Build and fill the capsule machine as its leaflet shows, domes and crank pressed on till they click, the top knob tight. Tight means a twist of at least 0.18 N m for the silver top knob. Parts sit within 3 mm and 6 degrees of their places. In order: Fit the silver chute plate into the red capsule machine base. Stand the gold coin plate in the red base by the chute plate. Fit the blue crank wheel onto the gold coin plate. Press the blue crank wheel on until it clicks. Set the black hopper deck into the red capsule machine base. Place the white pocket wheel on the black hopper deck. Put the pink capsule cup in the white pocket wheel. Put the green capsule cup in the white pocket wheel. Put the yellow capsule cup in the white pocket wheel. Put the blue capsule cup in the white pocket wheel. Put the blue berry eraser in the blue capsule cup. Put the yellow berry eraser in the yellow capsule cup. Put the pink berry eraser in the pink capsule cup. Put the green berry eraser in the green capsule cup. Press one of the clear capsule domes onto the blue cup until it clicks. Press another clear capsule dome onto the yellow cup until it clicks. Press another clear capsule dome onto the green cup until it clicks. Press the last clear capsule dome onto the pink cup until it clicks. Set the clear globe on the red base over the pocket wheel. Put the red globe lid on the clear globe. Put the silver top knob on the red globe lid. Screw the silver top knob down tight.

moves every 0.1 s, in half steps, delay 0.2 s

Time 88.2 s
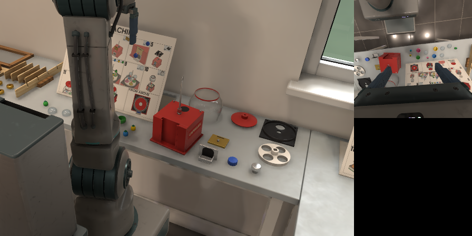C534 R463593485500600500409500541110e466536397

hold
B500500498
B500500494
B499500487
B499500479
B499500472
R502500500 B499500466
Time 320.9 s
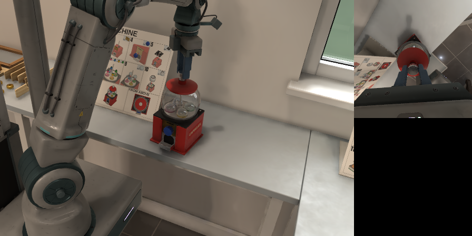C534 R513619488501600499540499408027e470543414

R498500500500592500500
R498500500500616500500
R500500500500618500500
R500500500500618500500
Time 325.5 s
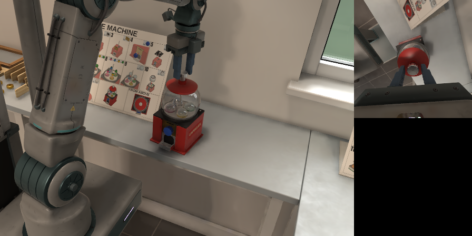C534 R512619488500600499571501571040e461543420

R488452454500500500540
R473460424
R461466406
R461476410
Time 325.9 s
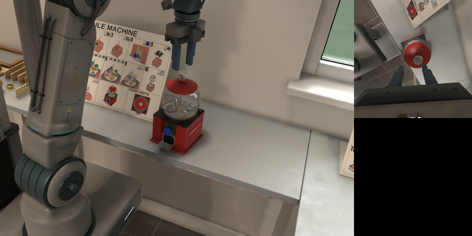C534 R511609482500600500571500571061e458541415

R469484429
R483494462
hold
R500500500
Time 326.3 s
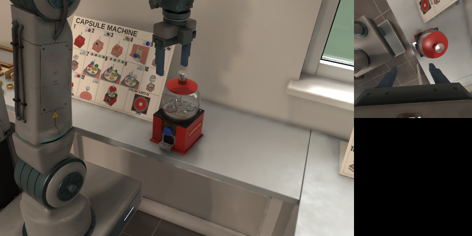C534 R503604466500600500571500571080e449537399

hold
hold
hold
hold
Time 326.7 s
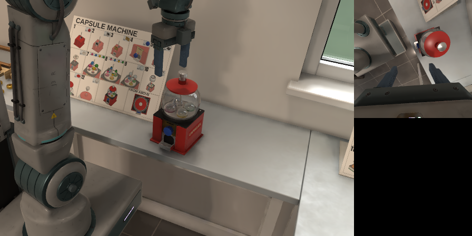C534 R503604465500600500571500571080e448537398

hold
hold
hold
hold
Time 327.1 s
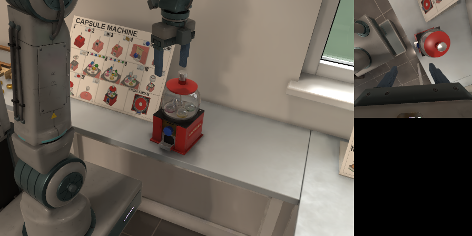C534 R503604465500600499571500571080e448537398

hold
hold
hold
hold
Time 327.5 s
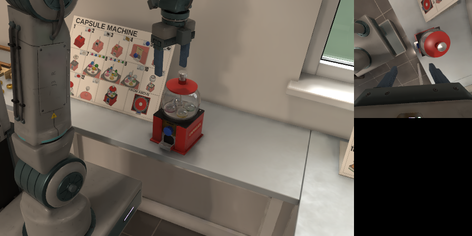C534 R503604465500600499571500571080e448537398

done
